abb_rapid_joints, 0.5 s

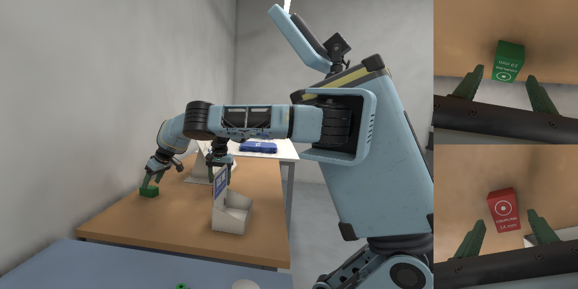R joints 112 -5 -102 65 -91 82 -39, 526 61 58, 3 -9 -100, 94 35 0, 68. L joints 116 26 -116 60 -100 49 -126, 730 270 58, 46 9 -88, -18 98 0, 69. Torso joints 420. Base. Camera -97 924 407, 59 -79 -17, -80 -60 2
T_ROB_R: MoveAbsJ [112.1,-5.1,-102.1,64.8,-91.5,82.1,-39.5], vmax, fine, tool0;
T_ROB_R: g_MoveTo 68.2;
T_ROB_L: MoveAbsJ [116.4,26.2,-116.0,60.0,-99.8,49.5,-126.2], vmax, fine, tool0;
T_ROB_L: g_MoveTo 68.8;
Set_torso [420.2];
Set_base [0.0,0.0,0.0];

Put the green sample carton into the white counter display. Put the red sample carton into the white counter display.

T_ROB_R: MoveAbsJ [108.5,-5.7,-104.1,62.6,-93.6,79.1,-40.2], vmax, fine, tool0;
T_ROB_R: g_MoveTo 61.3;
T_ROB_L: MoveAbsJ [111.0,22.2,-114.7,49.9,-97.9,46.6,-131.6], vmax, fine, tool0;
T_ROB_L: g_MoveTo 61.8;
Set_base [0.2,0.0,0.0];
